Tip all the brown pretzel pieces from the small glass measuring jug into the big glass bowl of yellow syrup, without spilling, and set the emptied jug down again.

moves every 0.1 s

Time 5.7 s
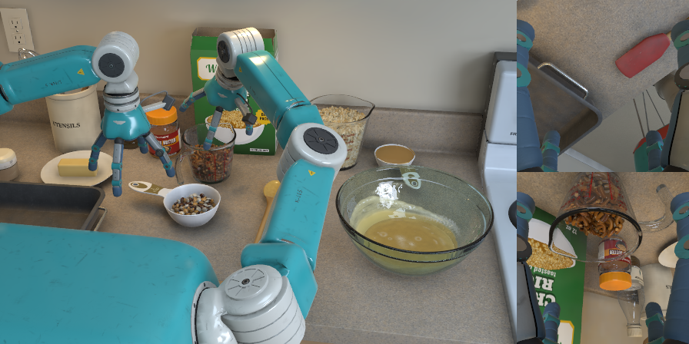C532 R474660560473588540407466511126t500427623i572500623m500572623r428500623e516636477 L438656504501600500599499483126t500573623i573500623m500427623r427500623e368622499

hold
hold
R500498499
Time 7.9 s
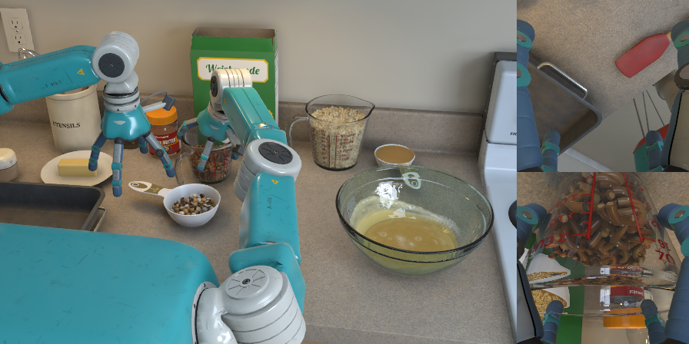C532 R467683573472586542407464511114t500437623i562500623m500565623r434500623e498645480 L438656504501600500599499483126t500573623i573500623m500427623r427500623e368622499

Rt500530501i452500495m500448495r555500495
Rt500536499i445500491m500444491r558500491
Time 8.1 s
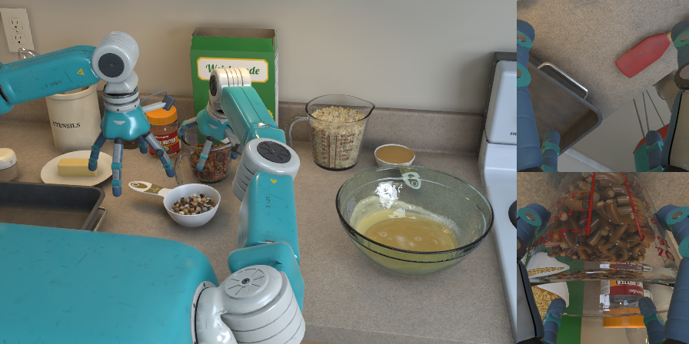C532 R467683573472586542407464511109t500438624i561500624m500560623r437500623e498644480 L438656504501600500599499483126t500573623i573500623m500427623r427500623e368622499

Rt500536499m500447492r556500492
R502500499m500449493
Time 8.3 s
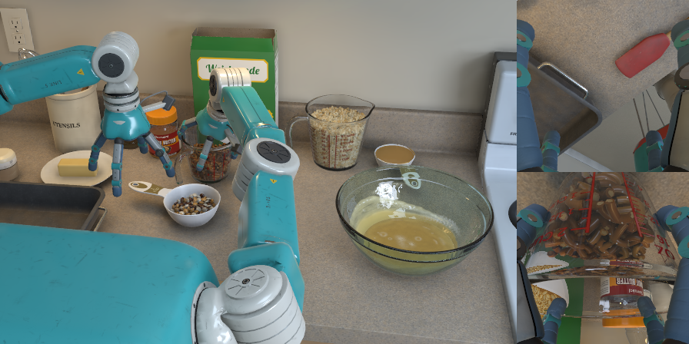C532 R467683573472586542407464511108t500438624i561500624m500559623r438500623e498644480 L438656504501600500599499483126t500573623i573500623m500427623r427500623e368622499

R502493498
R505483497
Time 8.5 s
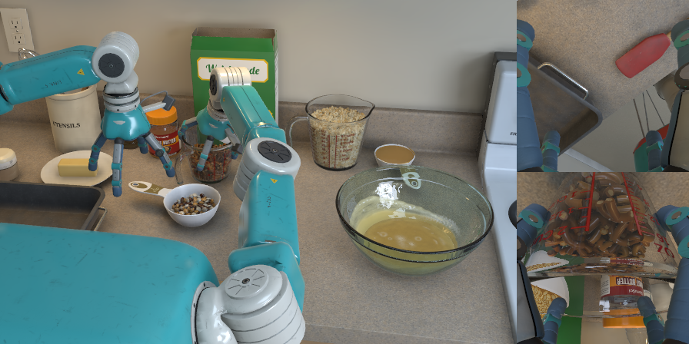C532 R468682572472587541407465511108t500438624i561500624m500559623r438500623e498644480 L438656505501600500599499483126t500573623i573500623m500427623r427500623e368622499

R513466490501501501500
R521453481501502501500
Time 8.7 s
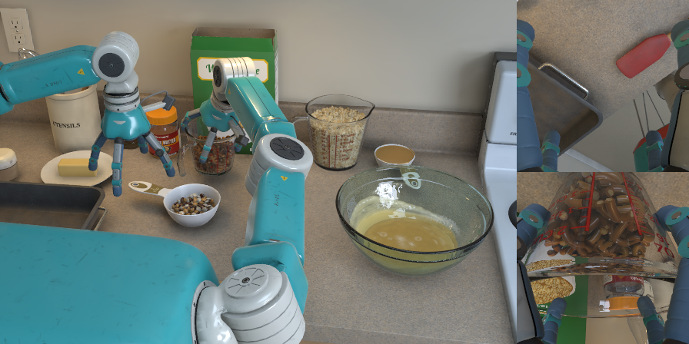C532 R471675570472586542407464512108t500438624i561500624m500559623r438500623e503642480 L438656505501600500599499483126t500573623i573500623m500427623r427500623e368622499

R536452472500505500500i446499490r554499492
R545457468500508500500i446499490r554499492
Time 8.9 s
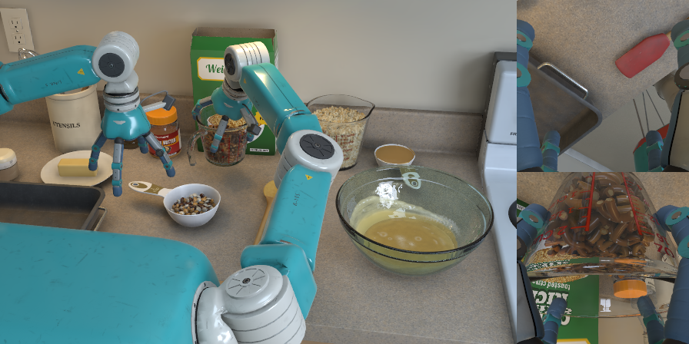C532 R479665564474586544408464516108t500438624i561500624m500559623r438500623e515640477 L438656504501600500599499483126t500573623i573500623m500427623r427500623e368622499

R550466464499510502500i446498490r554498493
R551472461497510505500i446498490r554498493e554500475
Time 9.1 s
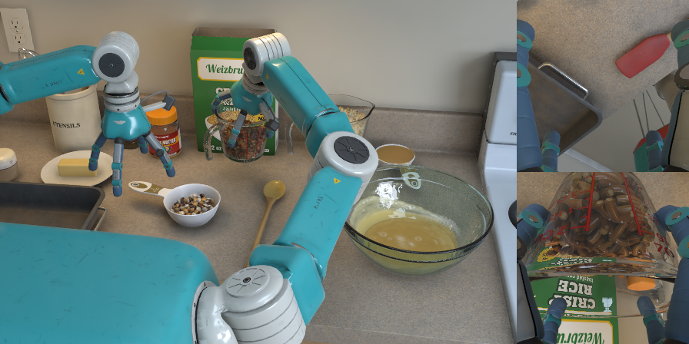C532 R490659557476586545410463523108t500438624i561500624m500559623r438500623e528638473 L438656504501600500599499483126t500573623i573500623m500427623r427500623e368622499

R551475458496511507500i446498490r554498493
R550477457496511509500i446498490r554498493
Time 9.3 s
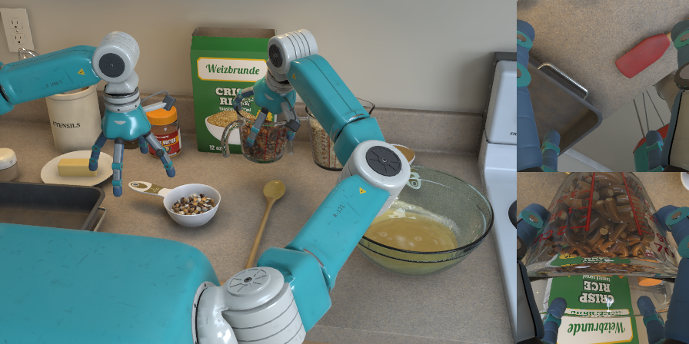C532 R501655548475586544415459531108t500438624i561500624m500559623r438500623e539639467 L438656504501600500599499483126t500573623i573500623m500427623r427500623e368622499

R550479456496511511500i446498490r554498493
R550481455496511513500i446497490m501450493r554497492
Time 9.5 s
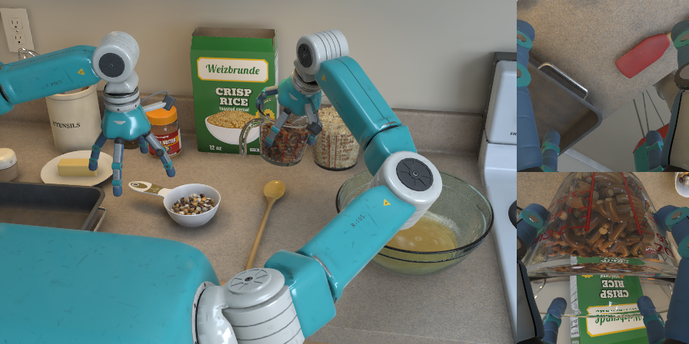C532 R512652539471585544421453539108t500438624i561500624m500559623r438500623e549639458 L438656504501600500599499483126t500573623i573500623m500427623r427500623e368622499

R551483454495512515500i446497490m501450493r554497492
R551485454495512517500i446497490m501450493r554497493
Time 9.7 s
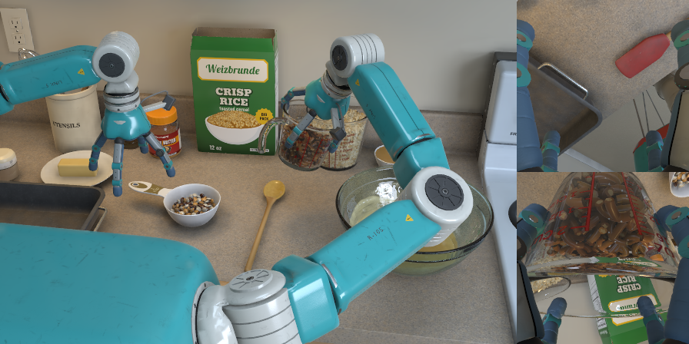C532 R522649529466583544431446548108t500438624i561500624m500559623r438500623e558640449 L438656504501600500599499483126t500573623i573500623m500427623r427500623e368622499

R551487454496511520500i446497490m501450493r554497493
R551489454496511522500i446496490m501450493r554496493
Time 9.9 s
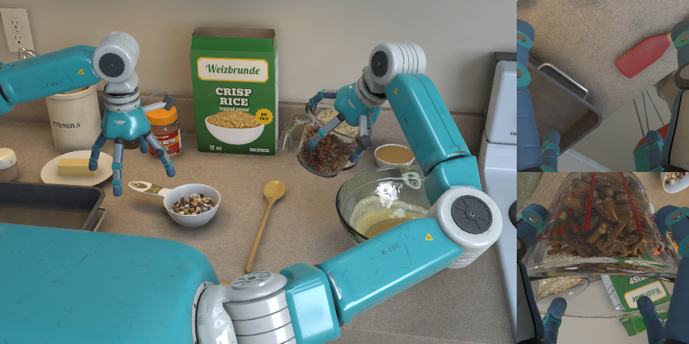C532 R533647520457578545444438555108t500438624i561500624m500559623r438500623e565641437 L438656504501600500599499483126t500573623i573500623m500427623r427500623e368622499

R551493454497511525500i446496490m501450493r554496493
R548497456498510527500i446496490m501450493r554496493
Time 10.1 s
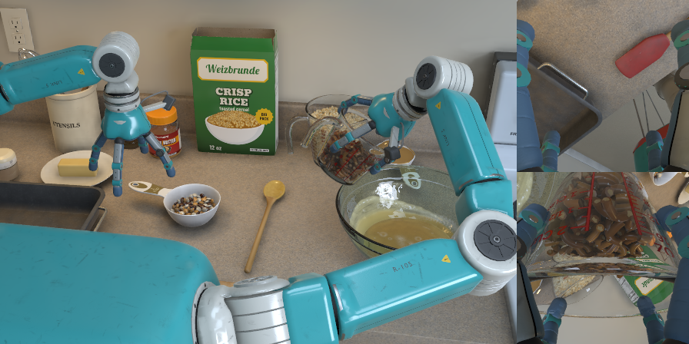C532 R544646510447570548461430560108t500438624i561500624m500559623r438500623e571642424 L438656504501600500599499483126t500573623i573500623m500427623r427500623e368622499

R541500462498508527500i446496490m501450493r554496493
R533502469499505524500i446496490m501450493r554496493
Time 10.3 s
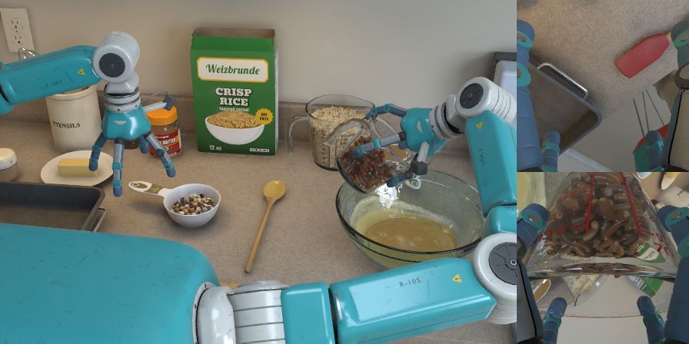C532 R552647503437560550478425562108t500438624i561500624m500559623r438500623e573643412 L438656504501600500599499483126t500573623i573500623m500427623r427500623e368622499

R522503479500503518500i446495490m501450493r554495493
R512502486500502512500i446495490m501450493r554495492
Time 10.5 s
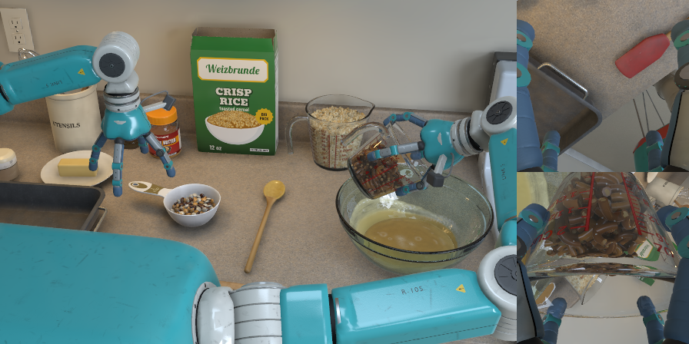C532 R556648499432552552488423562108t500438624i560500624m500559623r438500623e574643406 L438656504501600500599499483126t500573623i573500623m500427623r427500623e368622499

R505499493i446495490m501450493r554495492
R501497497500500502500i446495490m501450493r554495492
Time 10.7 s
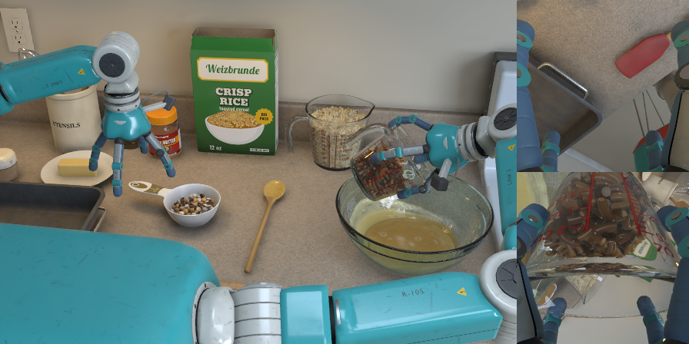C532 R557648498431550552490422562108t500438624i560500624m500559623r438500623e574644404 L438656504501600500599499483126t500573623i573500623m500427623r427500623e368622499

Ri446495490m501450493r554495493
Ri446495490m501451494r554495493
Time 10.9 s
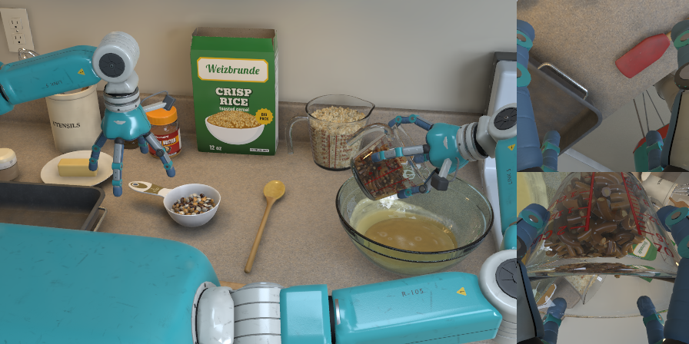C532 R557648498431550552490422562108t500438624i560500624m500559623r438500623e574644404 L438656504501600500599499483126t500573623i573500623m500427623r427500623e368622499

Ri446495490m501451494r554495493
Ri446494490m501451494r554494493
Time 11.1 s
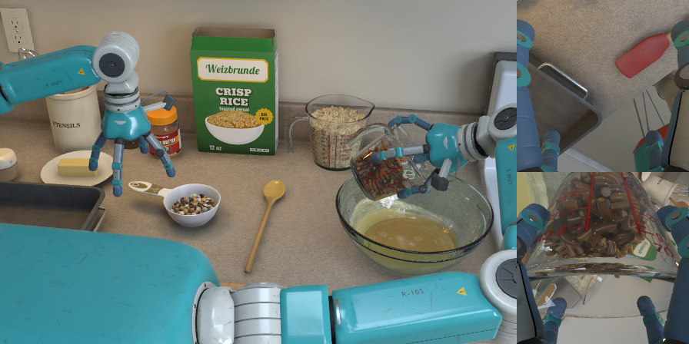C532 R557648498431550552490422562108t500438624i560500624m500559623r438500623e574644404 L438656504501600500599499483126t500573623i573500623m500427623r427500623e368622499

R499497498i446494490m502451494r554494493
R498497498500500501500i446494490m502451494r554494493
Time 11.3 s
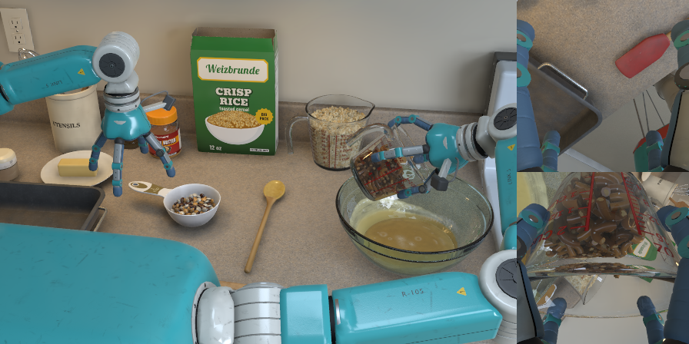C532 R557648498431550552490422562108t500438624i560500624m500559623r438500623e574644404 L438656504501600500599499483126t500573623i573500623m500427623r427500623e368622499

Ri446494490m502451494r554494493
Ri446494490m502451494r554494493
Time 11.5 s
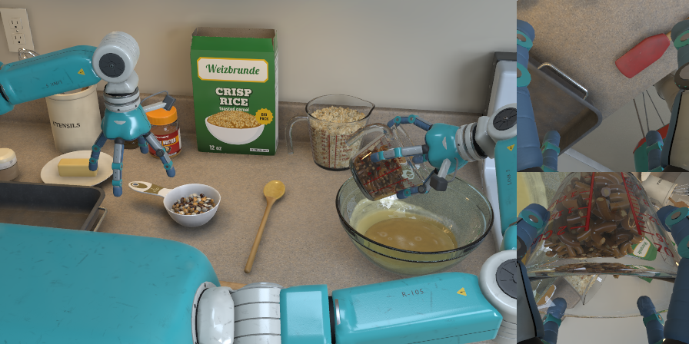C532 R556648498431550552491422562108t500438624i560500624m500559623r438500623e574644404 L438656504501600500599499483126t500573623i573500623m500427623r427500623e368622499

Ri446494490m502451494r554494493
Ri446494490m502452494r554494493
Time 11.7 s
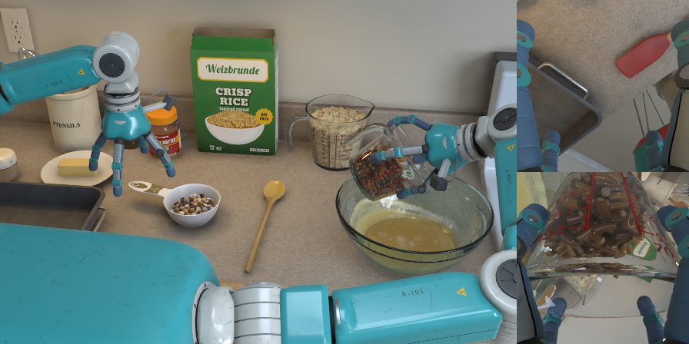C532 R556648498431550552491422562108t500438624i560500624m500559623r438500623e574644404 L438656504501600500599499483126t500573623i573500623m500427623r427500623e368622499

R499498498500500503500i446494490m502452494r554494493
R497499499500500508500i446494490m502452495r554494493
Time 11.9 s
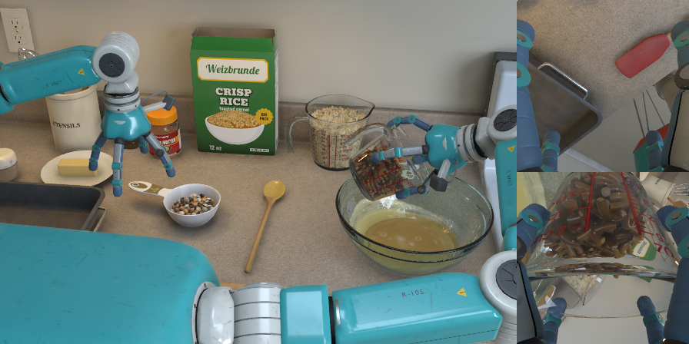C532 R556648498429548552493422563108t500438624i560500624m500559623r438500623e574644404 L438656504501600500599499483126t500573623i573500623m500427623r427500623e368622499

R495502499500499514500i446493490m502452495r553493493
R493504499500498520500i446493490m502452495r553493493e501525503 Le500499500
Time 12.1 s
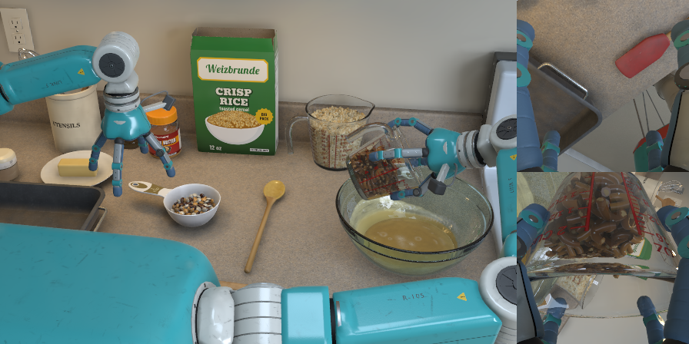C532 R555649498424540551501422563108t500438624i560500624m500559623r438500623e574647404 L438656504501600500599499483126t500573623i573500623m500427623r427500623e368622499

R494505499500498524500i446493490m502452495r553493493
R496504499499498525500i446493490m502452495r553493493
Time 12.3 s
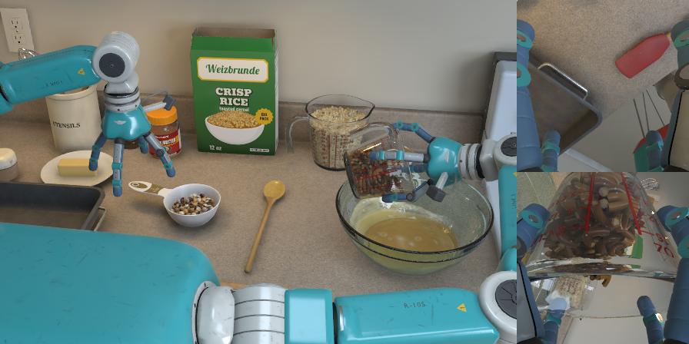C532 R553651498417525550514423563108t500438624i560500624m500559623r438500623e575653405 L438656504501600500599499483126t500573623i573500623m500427623r427500623e368622499

R499502499500498523500i446493490m502452495r553493493
R502499499500499521500i446493490m502453495r553493493
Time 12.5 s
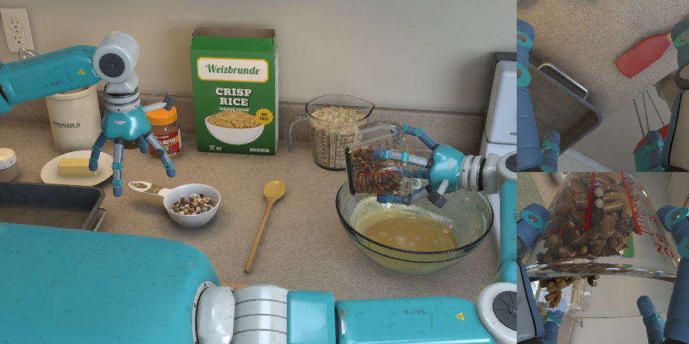C532 R553651498413512549526427563108t500438624i560500624m500559623r438500623e574659406 L438656504501600500599499483126t500573623i573500623m500427623r427500623e368622499

R503497498500500518500i446493490m502453495r553493493
R503496498500500515500i446493490m502453495r553493493
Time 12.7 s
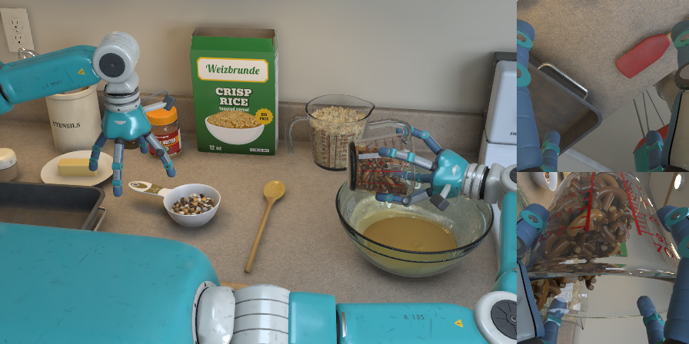C532 R554651498413501549535431563108t500438624i560500624m500559623r438500623e574663406 L438656504501600500599499483126t500573623i573500623m500427623r427500623e368622499

R503494499501500513500i446493490m502453495r553492493
R504493499500500512500i446492490m502453495r553492493
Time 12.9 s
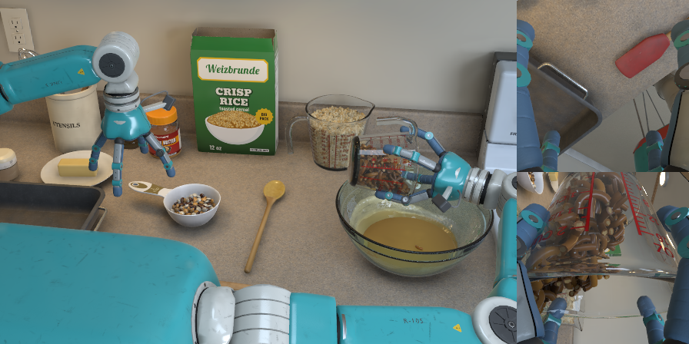C532 R555650498413493549541434563108t500438624i560500624m500559623r438500623e573665407 L438656504501600500599499483126t500573623i573500623m500427623r427500623e368622499

R505492499500500512500i446492489m502453495r553492493
R505489498500500511500i445492489m502453495r553492493
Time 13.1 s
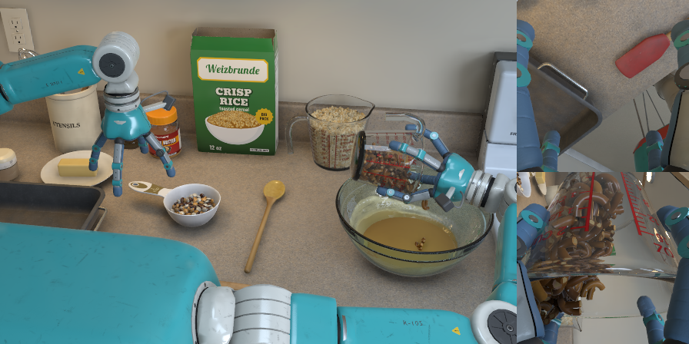C532 R557649498414485549546438563108t500438624i560500624m500559623r438500623e573667407 L438656504501600500599499483126t500573623i573500623m500427623r427500623e368622499

R506487499500500511500i445492489m502454495r553492493
R507486499501500511500t500541495i443500486m500445487r557500488
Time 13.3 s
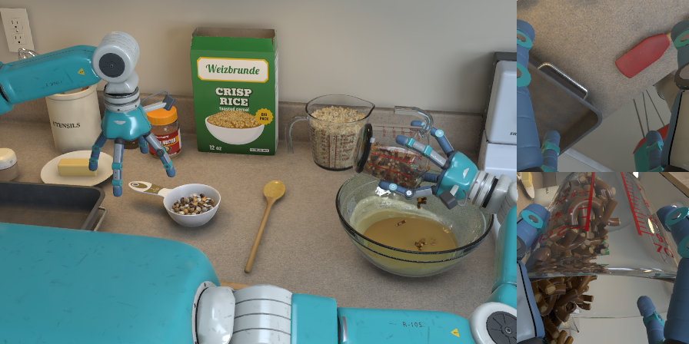C532 R558646498415479549551441563108t500438624i560500624m500559623r438500623e572668407 L438656504501600500599499483126t500573623i573500623m500427623r427500623e368622499

R508486499501500511500
R509485499500500511500
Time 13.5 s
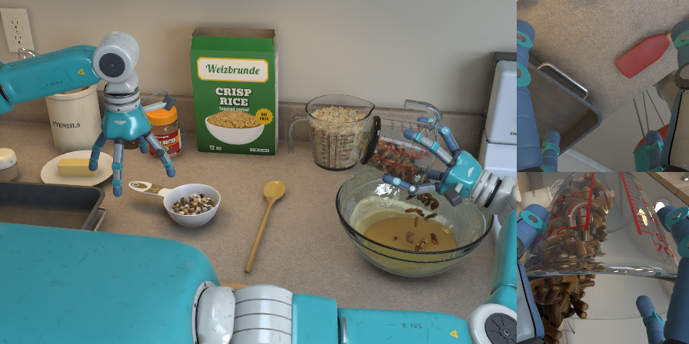C532 R560643498417472549556445563106t500438624i560500624m500557622r439500622e572670408 L438656504501600500599499483126t500573623i573500623m500427623r427500623e368622499

R510484499500500511500t500541494i443500484m500447487r557500487
R510484498500500512500
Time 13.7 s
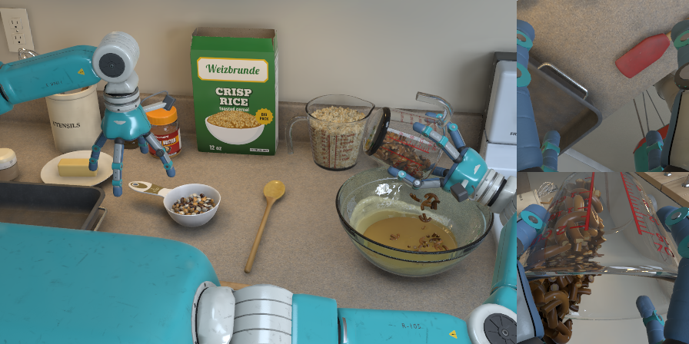C532 R563640498420465549560450563106t500438623i560500624m500557622r440500621e572670409 L438656504501600500599499483126t500573623i573500623m500427623r427500623e368622499

R509485498500500511500t500542494i442500484m500446487
R507487499500500509500
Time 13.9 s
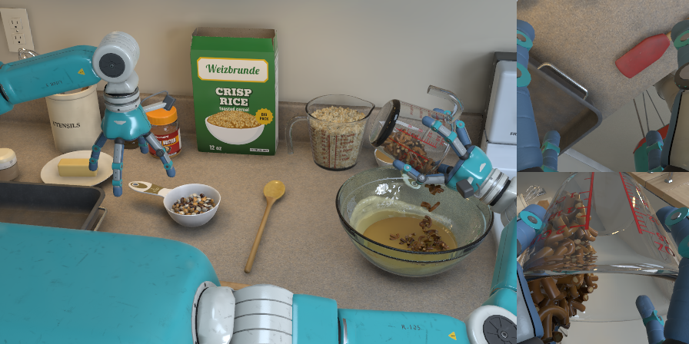C532 R565638498423459549563455563105t500438623i560500624m500557622r441500621e571671409 L438656504501600500599499483126t500573623i573500623m500427623r427500623e368622499

R504490499501500505500t500543494i442500483m500446486r556500487
R501494499
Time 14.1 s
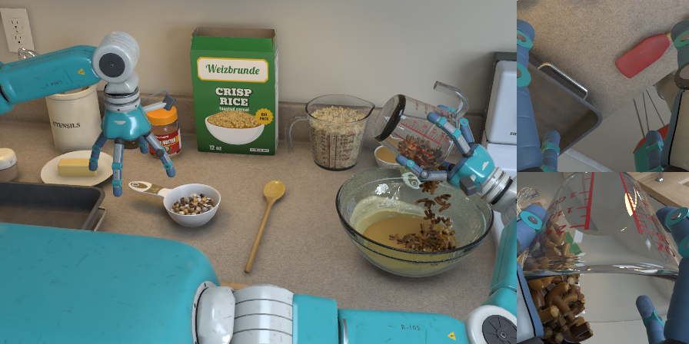C532 R566636498424457548565456562105t500438623i560500624m500557622r441500621e571672410 L438656504501600500599499483126t500573623i573500623m500427623r427500623e368622499

R499496499500500501500
hold
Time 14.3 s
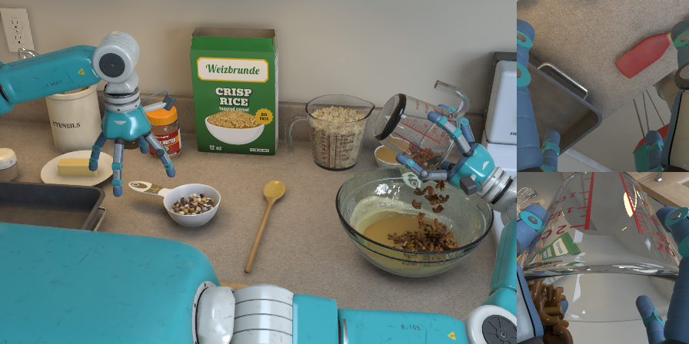C532 R566636498424456548565457563105t500438623i560500624m500557622r441500621e571672410 L438656504501600500599499483126t500573623i573500623m500427623r427500623e368622499

hold
hold
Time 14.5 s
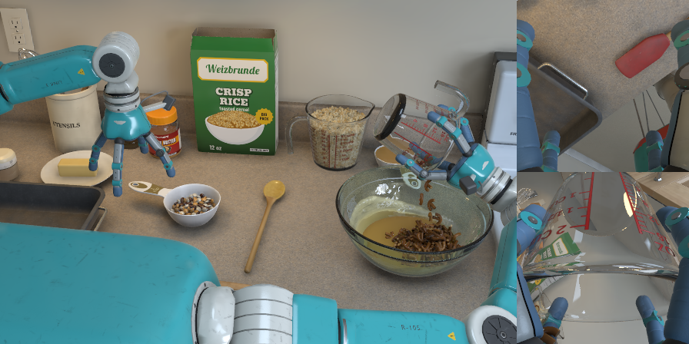C532 R566636498424456548565457563105t500438623i560500624m500557622r441500621e571672410 L438656504501600500599499483126t500573623i573500623m500427623r427500623e368622499

hold
hold
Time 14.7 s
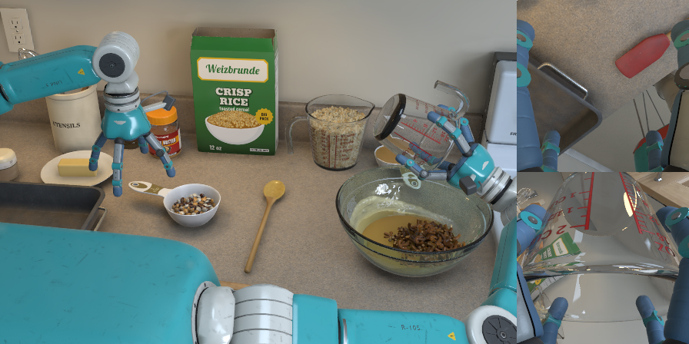C532 R566636498424456548565457563105t500438623i560500624m500557622r441500621e571672410 L438656504501600500599499483126t500573623i573500623m500427623r427500623e368622499

hold
hold
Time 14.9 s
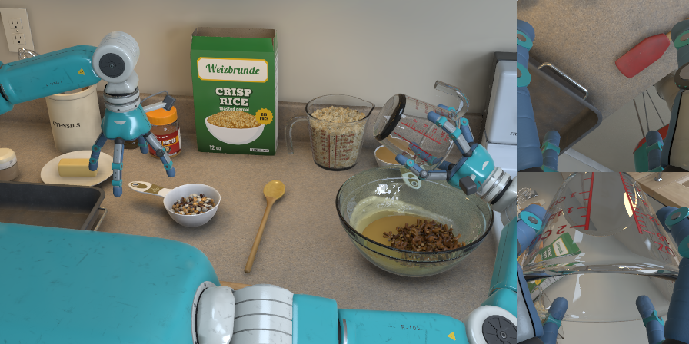C532 R566636498424456548565457563105t500438623i560500624m500557622r441500621e571672410 L438656504501600500599499483126t500573623i573500623m500427623r427500623e368622499

hold
hold
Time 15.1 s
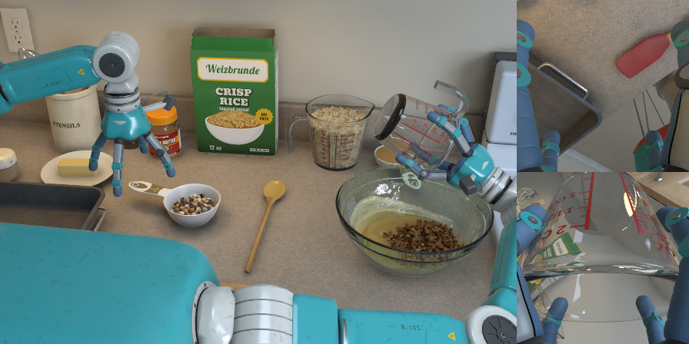C532 R566636498424456548565457563105t500438623i560500624m500557622r441500621e571672410 L438656504501600500599499483126t500573623i573500623m500427623r427500623e368622499

hold
R496502499500500496500e499502501
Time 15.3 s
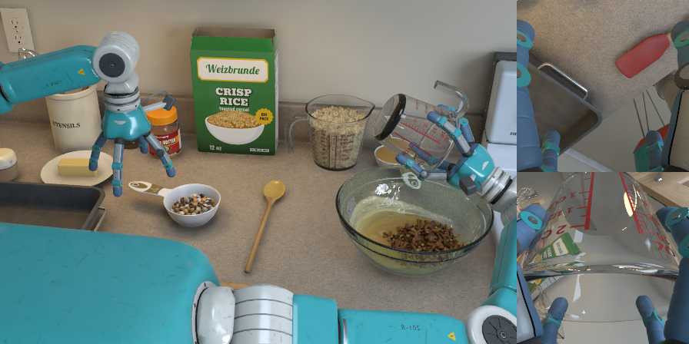C532 R565636498424457549565456563105t500438623i560500624m500557622r441500621e571672410 L438656504501600500599499483126t500573623i573500623m500427623r427500623e368622499

R491508499500500492500
R483516499500499485500
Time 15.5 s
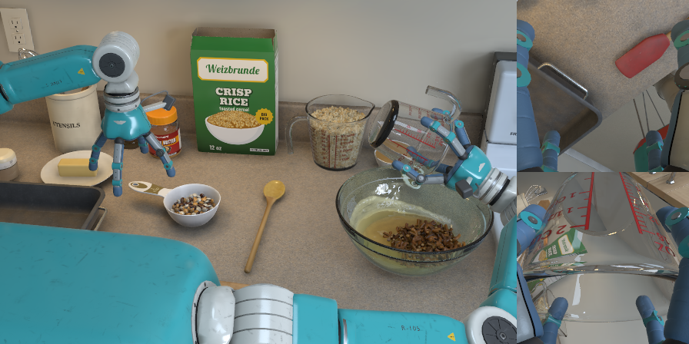C532 R563640498421463548561451563105t500438623i560500624m500557622r441500621e571672410 L438656504501600500599499483126t500573623i573500623m500427623r427500623e368622499

R477523499499499477500
R476522500500498471500
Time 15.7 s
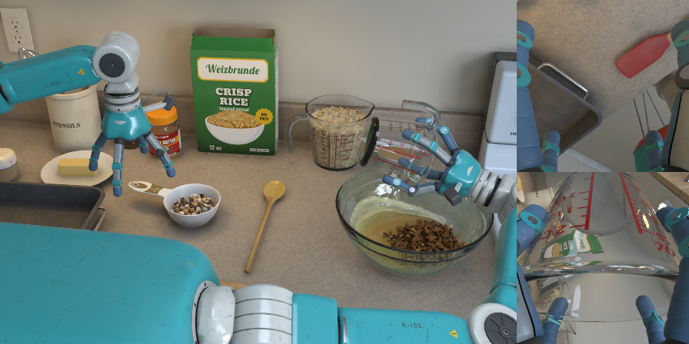C532 R558646498415480548550441564105t500438623i560500624m500557622r441500621e572670409 L438656504501600500599499483126t500573623i573500623m500427623r427500623e368622499

R479517500500498467500
R486507500500498465500
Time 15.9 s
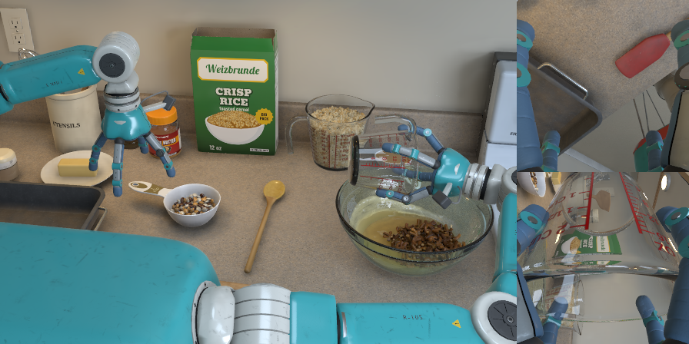C532 R554650499411502546532430564105t500438623i560500624m500557622r441500621e573665408 L438656504501600500599499483126t500573623i573500623m500427623r427500623e368622499

R492498499500499465500
R497491500500499465500
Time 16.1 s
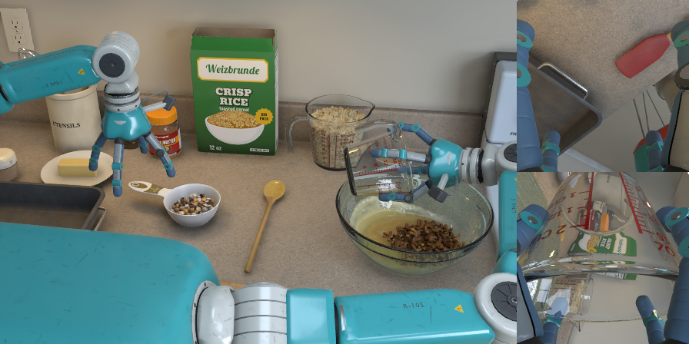C532 R553650499415526546512424564105t500438623i560500624m500557622r441500621e574657408 L438656504501600500599499483126t500573623i573500623m500427623r427500623e368622499

R499488503499499465500
R492486512499499465500
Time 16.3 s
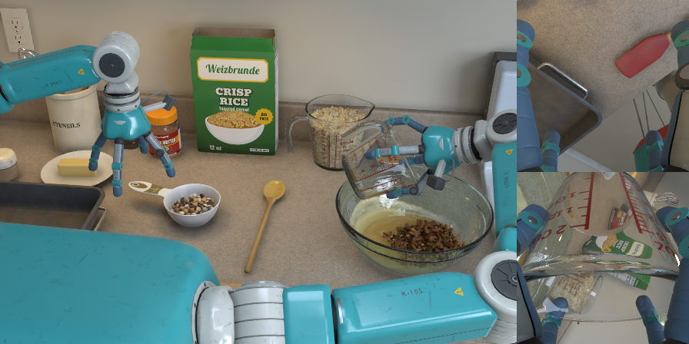C532 R553649500424548545491425565105t500438623i560500624m500557622r441500621e574648410 L438656504501600500599499483126t500573623i573500623m500427623r427500623e368622499

R481487521500498465500e494481528
R465490533501495466500
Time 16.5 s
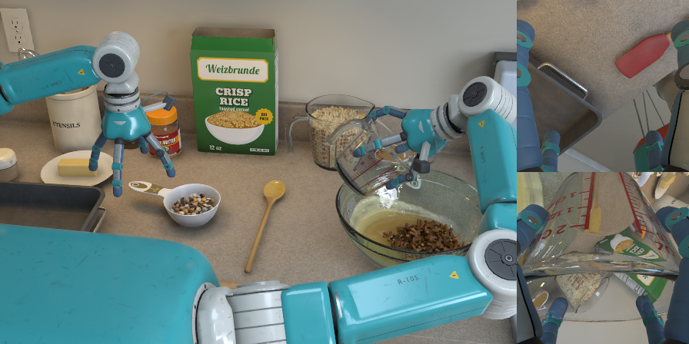C532 R548648505439566543470430565105t500438623i560500624m500557622r441500621e573644415 L438656504501600500599499483126t500573623i573500623m500427623r427500623e368622499

R452494541502494468500
R444496545503493472500
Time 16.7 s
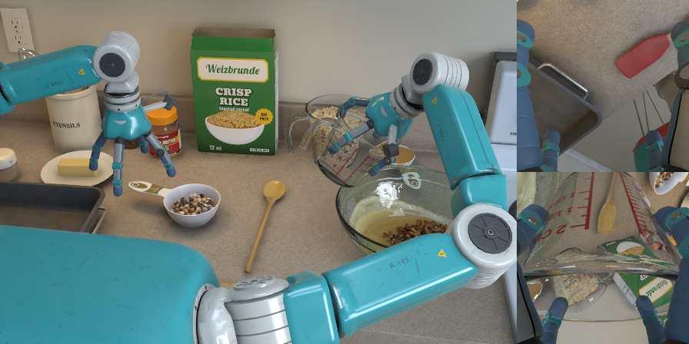C532 R537648515454579541451439562105t500438623i560500624m500557622r441500621e570642427 L438656505501600500599499483126t500573623i573500623m500427623r427500623e368622499

R443500545503492475500
R444503545503491479500
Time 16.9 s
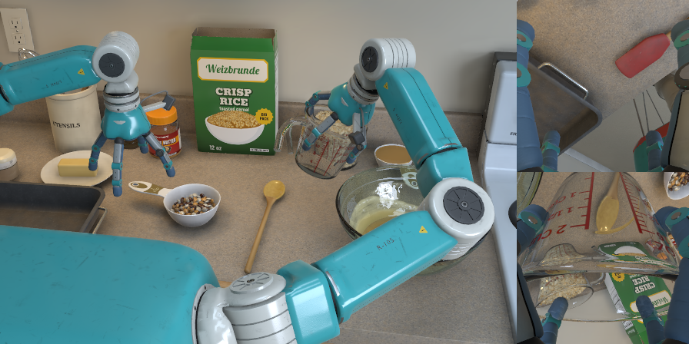C532 R526649525466585540437448557105t500438623i560500623m500557622r441500621e563640440 L438656504501600500599499483126t500573623i573500623m500427623r427500623e368622499

R444506545504491482500
R444509544504492484500
